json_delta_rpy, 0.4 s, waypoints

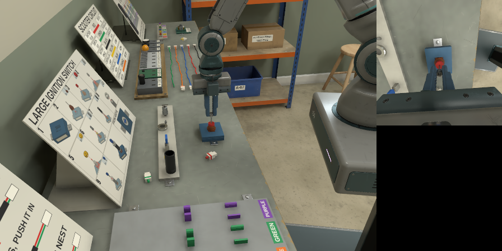R 477 -64 83, -1 1 -100, -97 -25 0, 11. Base. Camera 404 759 567, 15 -83 -54, -99 -15 -4

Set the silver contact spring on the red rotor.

{"arm": {"position": {"x": -0.1, "y": 0.2, "z": -9.5}, "rotation": {"roll": -0.6, "pitch": -0.3, "yaw": 0.0}, "grip": 0.00}}
